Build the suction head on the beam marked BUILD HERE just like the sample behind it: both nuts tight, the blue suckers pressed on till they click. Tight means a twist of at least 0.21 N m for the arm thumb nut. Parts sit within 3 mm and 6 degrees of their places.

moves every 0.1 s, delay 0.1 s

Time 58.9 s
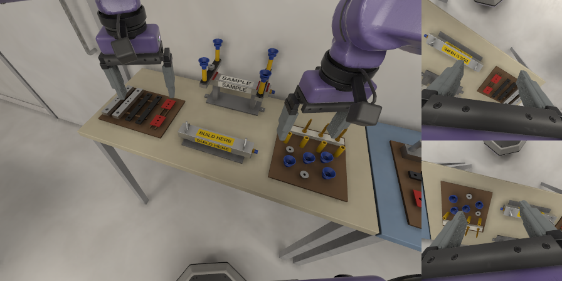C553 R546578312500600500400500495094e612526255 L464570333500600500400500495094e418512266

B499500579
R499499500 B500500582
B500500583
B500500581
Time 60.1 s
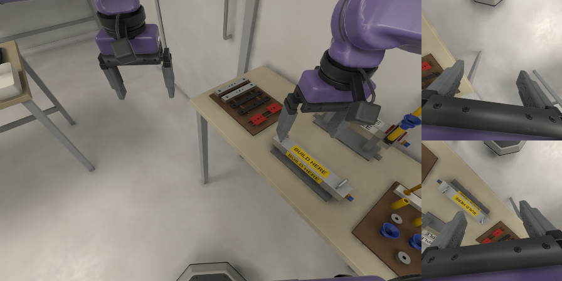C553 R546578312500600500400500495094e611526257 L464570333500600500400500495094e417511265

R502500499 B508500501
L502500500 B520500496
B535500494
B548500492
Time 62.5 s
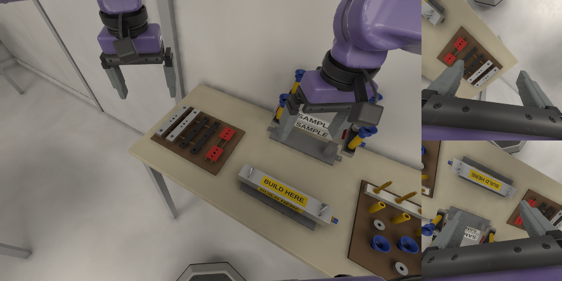C553 R547578311500600500400500495094e610527261 L465570334500600500400500495094e416511262

B500500415
B500500418
B499500422
B499500427
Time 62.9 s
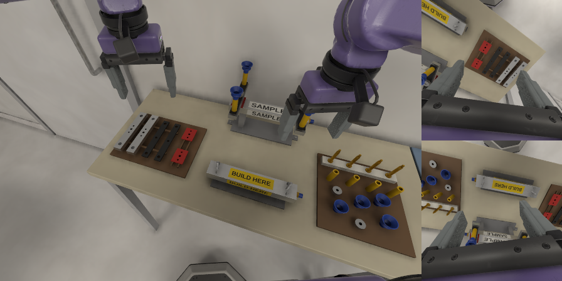C553 R547578311500600500400500495094e610527260 L465570334500600500400500495094e416511262

B500500433
B500500441
B500500451
R499500500 B500500461
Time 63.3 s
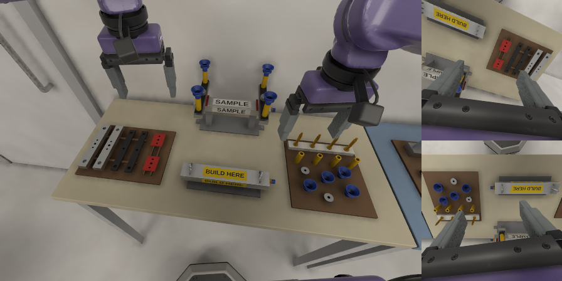C553 R547578311500600500400500495094e610527259 L465570334500600500400500495094e416511263

L499500499 B500500472
L498500499 B500500483
R498500501 L497500499
hold
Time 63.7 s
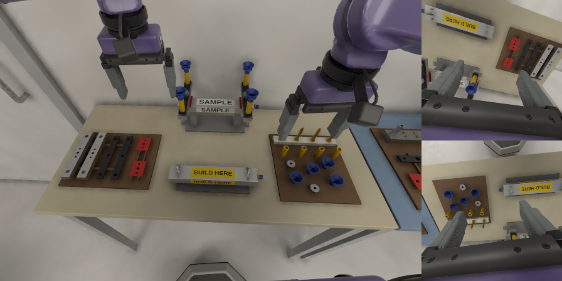C553 R547578311500600500400500495094e611527258 L464570333500600500400500495094e417511264

hold
hold
hold
L501500500
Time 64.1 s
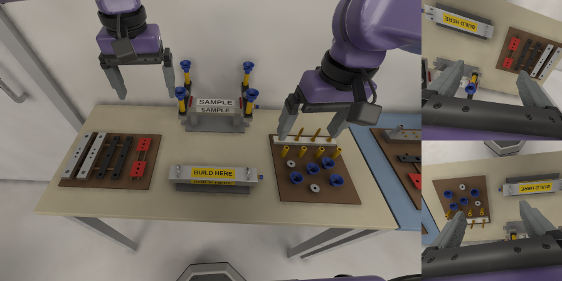C553 R546578312500600500400500495094e611526257 L464570333500600500400500495094e417511264

hold
hold
R502503504500500500497 L495504500500500500497
R506508508500500500489e506510508 L490509500500501500488
R514517518500501500500e511521515 L479520500500502500500
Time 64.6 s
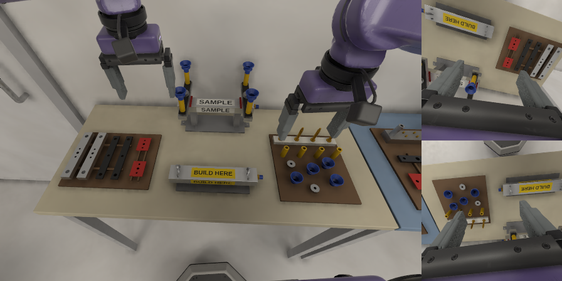C553 R546578312500600500400500495091e611526258 L464570333500600500400500495093e417511264

R521526527500502500491e515531521 L469530500500503500488
R527535536e515533522 L461541501500504500500
R531540542500502500490e512531520 L457549501500505500489
R533543545500502500500e509527518 L457556500500505500500
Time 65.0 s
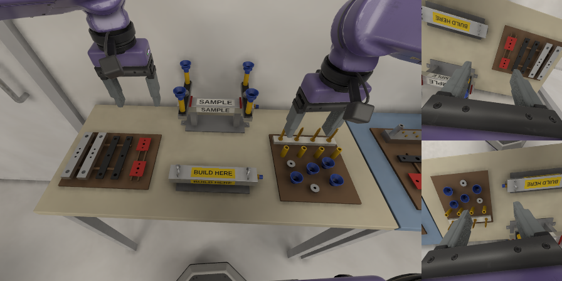C553 R551584319500600500400500496074e614534263 L456578333500600500400500498070e410514264

R535544546501503500490e506524517 L459560499500505500497
R535545546501503499500e503522518 L464563499500504500500
R536545546501503499490 L469566500
R536545546 L475568500
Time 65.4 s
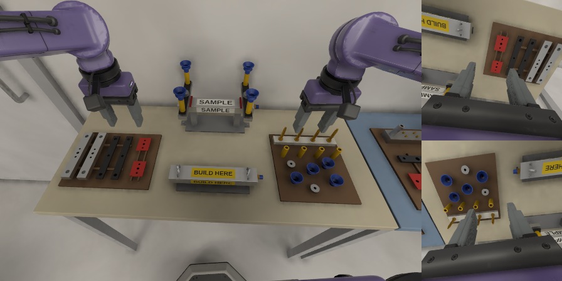C553 R562598332499600500400499499054e616542269 L444596334500600500400500503056e400520265

R536545546501502500490 L479569500e486524516
R535545546501502500500 L484571499e489525520
R535544546501503500493 L488571499e493526523
R533542544 L493568499e498524524
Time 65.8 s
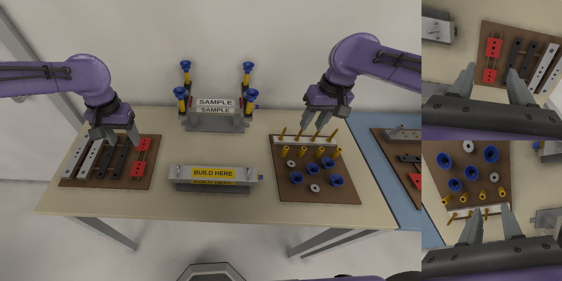C553 R573611346500600499400500501034e615547275 L436617334500600500400500504056e395527270

R531538541501502499497 L496563499e502523524
R524530532 L499550500e503519520
R517521523501501500500 L500535500
R510512513 L500520500
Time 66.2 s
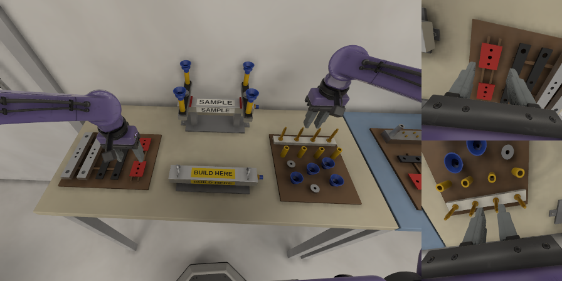C553 R582624359500600499400500503024e612552282 L435637333500600499400500504056e395534277

L500509499
hold
R500500501
hold
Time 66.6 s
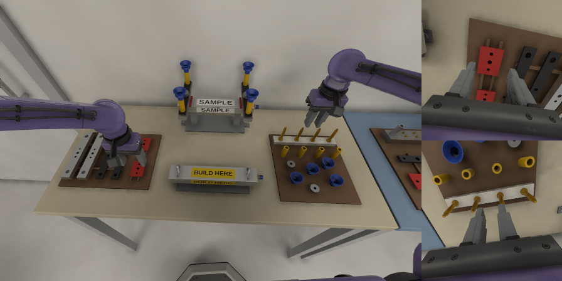C553 R585627362500600499400500504024e611553285 L435642334500600500400500504056e395536279

hold
hold
L501503499
L501507498
L503515496500501500500
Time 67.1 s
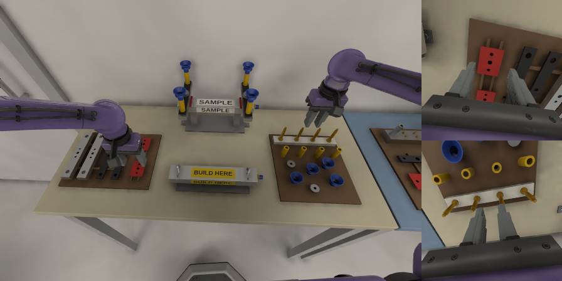C553 R585627362500600500400500504024e611553285 L435642334500600500400500504056e396536279

L503520495
L503520496
L502517497
L501510499
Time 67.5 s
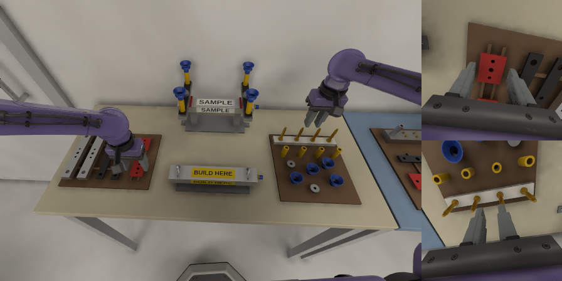C553 R585627362500600500400500504024e611553284 L436648332500600500400500505056e397538281

hold
L500502500
hold
L500500500500500500460
L500500500500500500460
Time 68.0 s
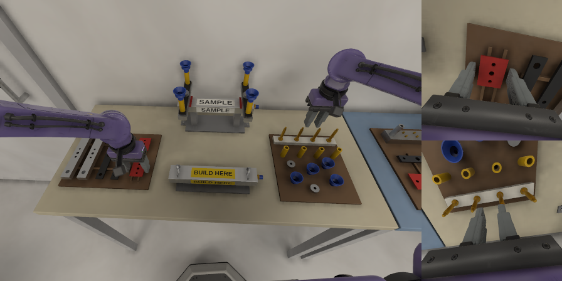C553 R585627362500600500400500504024e611553285 L436650332500600500400500505056e397539282

L500500500500500500460
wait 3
L499500500500500500460
L500500500500500500490
L500498500500500500490
L500493500500500500490
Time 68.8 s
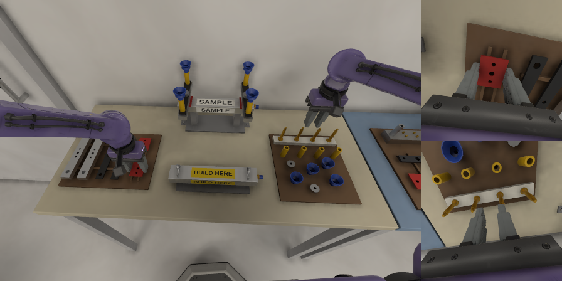C553 R585627362500600500400500504024e611553285 L436650332500600500400500505043e397539282

L501484500e496495493
L504469499e496488487
L510456499e498481484
L524448498e507476486
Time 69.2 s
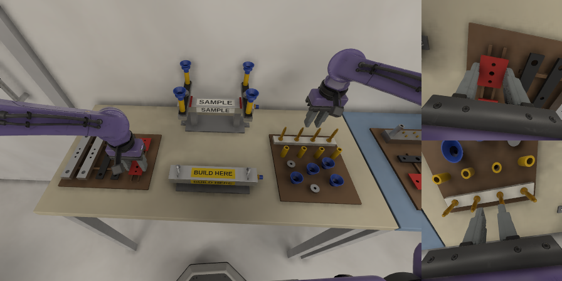C553 R585627362500600500400500504024e611553284 L436646332500600500400500505043e397537281

L539449496e517475492
L555461495e530478502
L566474494e540482511
L573487493e547487517
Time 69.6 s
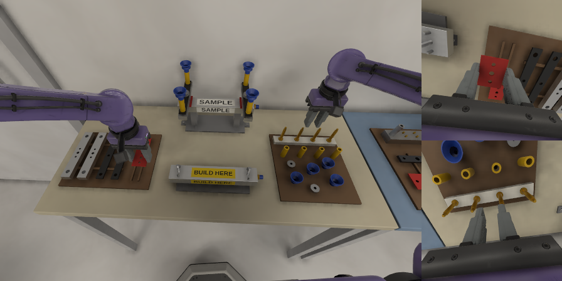C553 R585627362500600500400500504024e611553285 L445631332500600501400500505043e400530278

L576494493e550492520
L576498492e552496520
L577500492e554500518
L577500492e555502516
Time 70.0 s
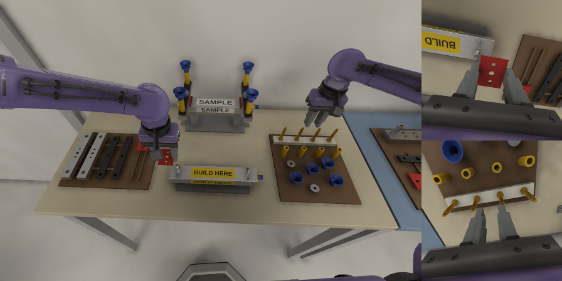C553 R585627362500600500400500504024e611553285 L468627329499600500400499505043e415526283

L578500493e556505514
L578500492e557508512
L578500493e557511509
R500500500 L578500492e557514507
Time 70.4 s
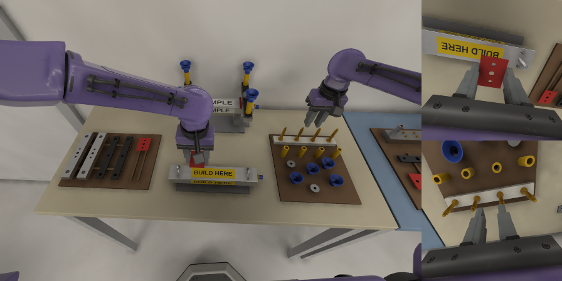C553 R585627362500600500400500504024e611553284 L491627327499600500400499505043e433527288

L577500493e557517504
L571500493e553518502
L563501494e547519501
L546504495e533518502
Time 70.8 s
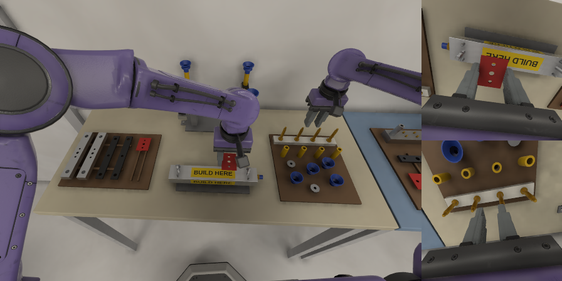C553 R585627362500600500400500504024e611553285 L514627325499600500400499505043e450532289

L530507498e520516504
hold
L506504501
hold
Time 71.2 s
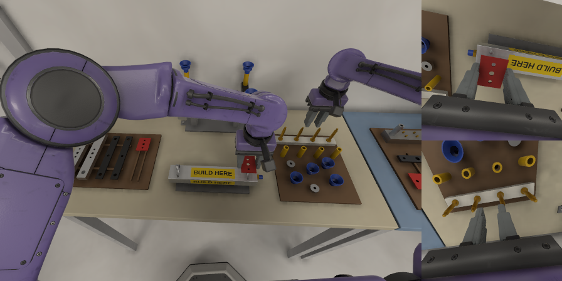C553 R585627362500600500400500504024e610553285 L526629324500600500400500505043e459537290

hold
hold
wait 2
L499500498
L500501496
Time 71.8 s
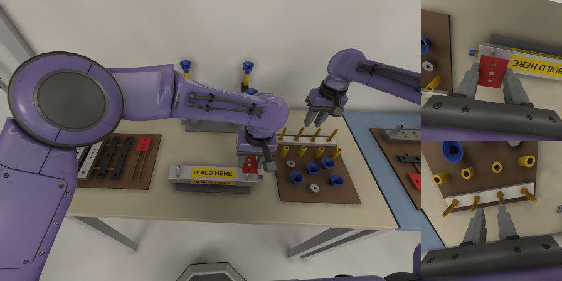C553 R585627362500600500400500504024e611553285 L527629324500600500400500505043e459538290

L500501495
L501502495
L501503496
L500505498
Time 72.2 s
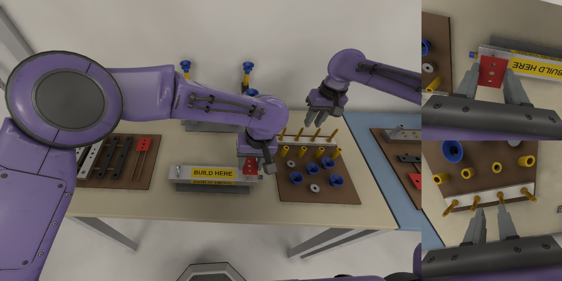C553 R585627362500600500400500504024e611553285 L527630323500600500400500505043e459537290

L500507499
L499508500
L500508500e500506504
L500508500e498508505
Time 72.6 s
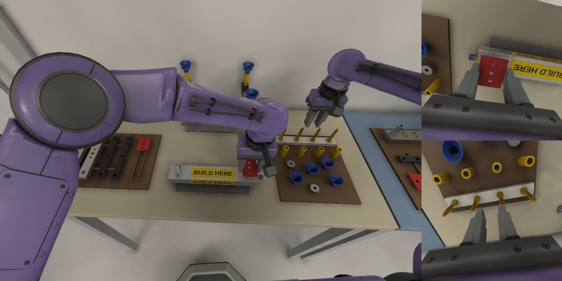C553 R585627362500600500400500504024e611553285 L527632322500600500400500505043e460538290

L500508500e497509506
L500508500e497509506
L500508500e498508505
L500508500e499506504
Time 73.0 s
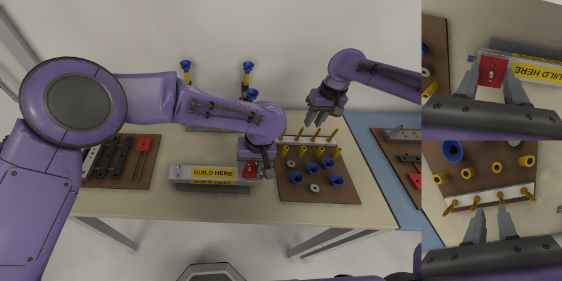C553 R585627362500600500400500504024e611553285 L527634322500600500400500505043e459540292

L500508499e501505503
L500508500e501504502
L500508500
L500508500
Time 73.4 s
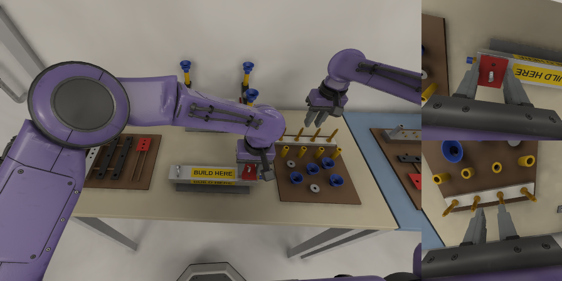C553 R585627362500600500400500504024e611553285 L527637322500600500400500505043e459542293

L499508500
L499508500e498508504
L499508500e498509505
L499507500e496510506
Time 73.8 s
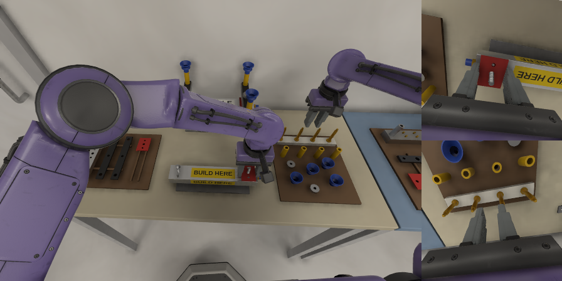C553 R585627362500600500400500504024e611553285 L527639322500600500400500505043e459543293

L500505500e497508505
hold
hold
hold
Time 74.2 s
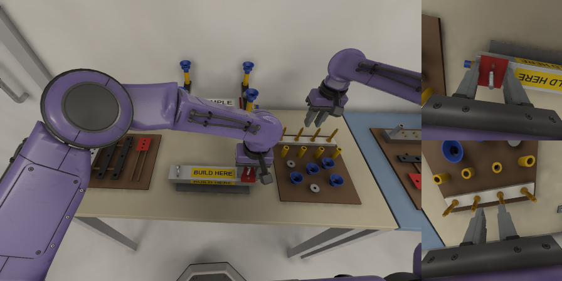C553 R585627362500600500400500504024e611553285 L527641322500600500400500505043e458546295

hold
L499500500500499500514
L499500500500499500512
hold
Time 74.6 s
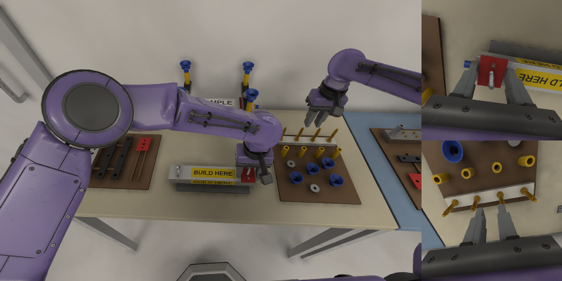C553 R585627362500600500400500504024e611553285 L527641322500600500400500505057e458546295

L500500499500500500500
L500496499
L500490499
L497477501
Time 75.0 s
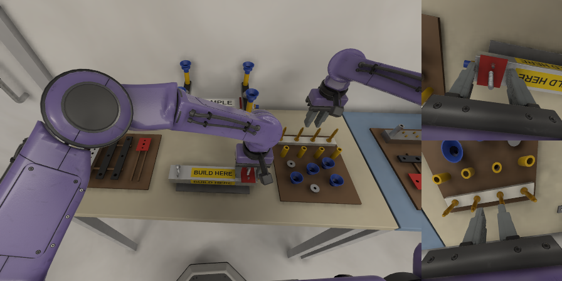C553 R585627362500600500400500504024e611553285 L527641322500600500400500504055e458546295

L491462504
L479455509e474476495
L463457514e462476497
L448468519e452481499
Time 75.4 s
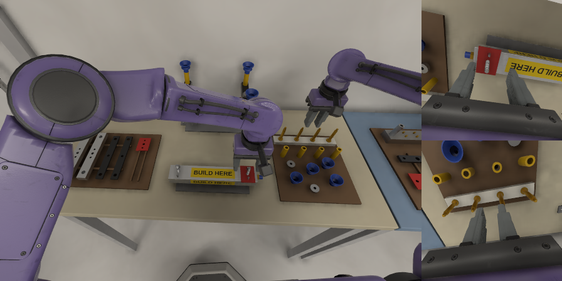C553 R585627362500600500400500504024e610553285 L524630323500600500400500504055e455541293

L436481524e447487500
L430492527e445494501
L427499528e445498500
L427502528e447501498
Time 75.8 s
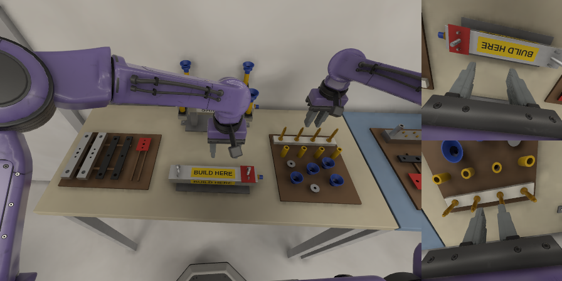C553 R585627362500600500400500504024e611553285 L505624331500600500400500504055e440535293

L426503527e449503496
L427503527e451506495
L426503528e453508493
L427503528e455510492
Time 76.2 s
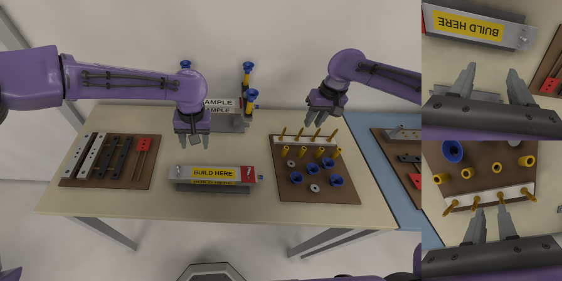C553 R585627362500600500400500504024e611553285 L483624339501600500400501504055e423536293

L426503528e458511491
L427503528e461512491
L427503528e464514491
L429508527e469517493
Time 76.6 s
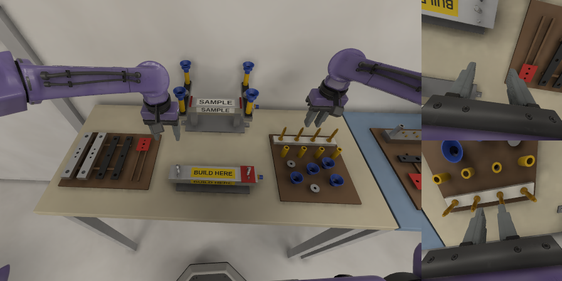C553 R585627362500600500400500504024e611553285 L461625348501600500400501504055e410539290

L431517526e473521496
L441531522e480524500
L455544517e487528505
L471548510
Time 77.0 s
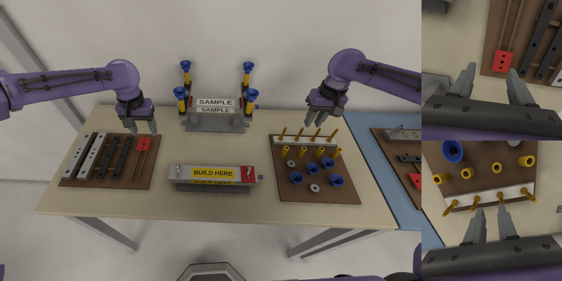C553 R585627362500600500400500504024e611553285 L441631356500600500400500504055e401545289

L485542505
L494529502
L499516500
hold
